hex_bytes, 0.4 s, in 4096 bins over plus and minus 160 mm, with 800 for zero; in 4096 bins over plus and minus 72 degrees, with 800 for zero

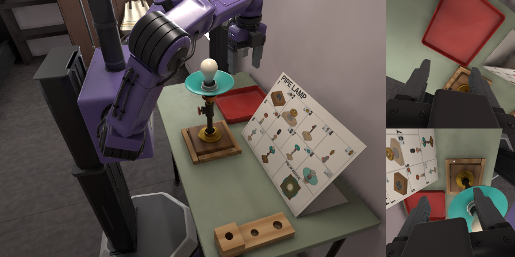R 133 401 749, -1 100 0, -90 -1 -43, 72. L 162 504 1078, 0 100 0, 59 0 -81, 65. Base. Camera 1545, -3 65 76, 100 5 0

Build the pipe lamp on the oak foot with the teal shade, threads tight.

9CB71DA1A8008008003B08008008008008008004E3800800800
